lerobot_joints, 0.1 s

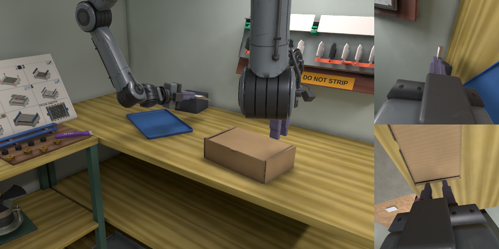R joints -9 12 -45 109 28 -95 -86, 283 -67 133, 0 0 -100, 97 23 0, 29. L joints -30 42 -47 84 69 10 -35, 270 407 132, 97 17 -17, -16 -7 -99, 0. Torso joints 639. Base. Camera -419 -751 512, 47 81 -35, 87 -50 0
{"right_j1.pos": -8.7, "right_j2.pos": 11.9, "right_j3.pos": -44.7, "right_j4.pos": 108.7, "right_j5.pos": 28.3, "right_j6.pos": -95.0, "right_j7.pos": -85.5, "right_grip.pos": 31, "left_j1.pos": -30.3, "left_j2.pos": 42.2, "left_j3.pos": -47.0, "left_j4.pos": 84.0, "left_j5.pos": 69.3, "left_j6.pos": 10.2, "left_j7.pos": -34.8, "left_grip.pos": 0, "t1.pos": 639.3, "forward.pos": 0.0, "left.pos": 0.0, "turn_left.pos": 0.0}

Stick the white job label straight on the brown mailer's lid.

{"right_j1.pos": -8.7, "right_j2.pos": 11.9, "right_j3.pos": -44.7, "right_j4.pos": 108.7, "right_j5.pos": 28.3, "right_j6.pos": -95.0, "right_j7.pos": -85.5, "right_grip.pos": 31, "left_j1.pos": -30.2, "left_j2.pos": 38.9, "left_j3.pos": -49.6, "left_j4.pos": 86.6, "left_j5.pos": 69.6, "left_j6.pos": 11.7, "left_j7.pos": -40.9, "left_grip.pos": 0, "t1.pos": 638.9, "forward.pos": 0.0, "left.pos": 0.0, "turn_left.pos": 0.0}
